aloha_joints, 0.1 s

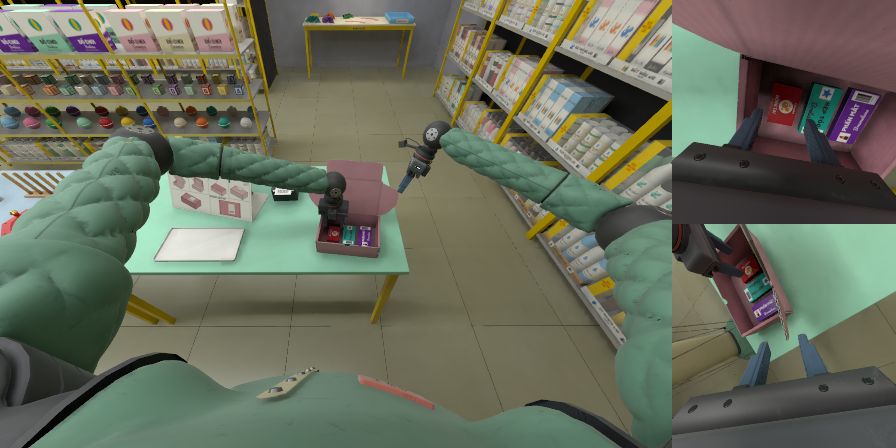R joints 67 42 -74 90 96 -84 -28, 814 -174 224, -20 35 -91, 92 -26 -31, 40. L joints 81 32 -110 101 77 -67 71, 723 77 84, 0 0 -100, -3 -100 0, 58. Torso joints 818. Base. Head 6 50. Camera 144 7 792, 63 7 -77, 10 -99 0
[1.419, 0.561, -1.928, 1.755, 1.336, -1.168, 1.242, 0.53, 1.172, 0.731, -1.289, 1.564, 1.677, -1.461, -0.485, 0.36, 0.818, 0.000, 0.000, 0.000, 0.103, 0.871]

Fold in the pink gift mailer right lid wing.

[1.483, 0.570, -1.903, 1.789, 1.391, -1.197, 1.067, 0.44, 1.143, 0.716, -1.300, 1.560, 1.651, -1.433, -0.489, 0.29, 0.818, 0.000, 0.000, 0.000, 0.103, 0.871]
